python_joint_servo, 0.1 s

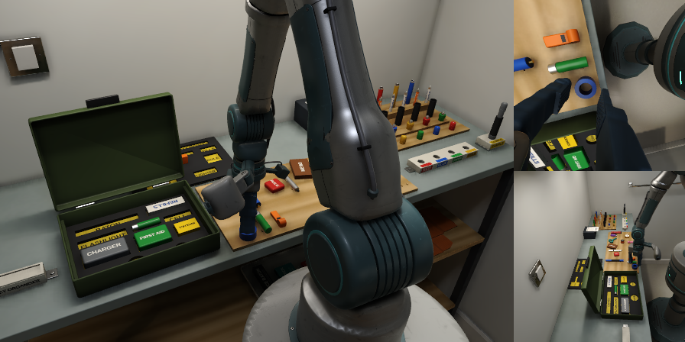R joints 2 28 135 7 23 -70, 384 -2 918, -9 5 -99, -88 47 10, 46. Torso joints 244. Base. Camera -265 309 1572, 73 -37 -57, -44 -90 2
arm.servo_j([0.038, 0.484, 2.354, 0.119, 0.393, -1.225])
arm.gripper.move(0.046)
torso.move(0.244)
base.move(0.000, 0.000, 0.000)

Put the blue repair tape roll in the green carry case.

arm.servo_j([0.035, 0.530, 2.352, 0.134, 0.350, -1.238])
